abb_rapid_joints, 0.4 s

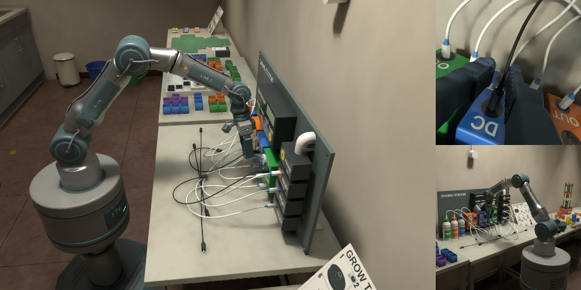R joints -25 34 85 -13 52 5, 639 233 133, 21 -9 -97, -44 88 -18, 18. Torso joints 85. Base. Camera 821 -759 849, -24 79 -56, 96 30 1
MoveAbsJ [-24.8,34.4,84.7,-12.6,52.3,4.7], vmax, fine, tool0;
g_MoveTo 18.4;
Set_torso [84.9];
Set_base [0.0,0.0,0.0];

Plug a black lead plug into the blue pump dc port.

MoveAbsJ [-24.5,34.6,84.3,-12.6,52.7,4.5], vmax, fine, tool0;
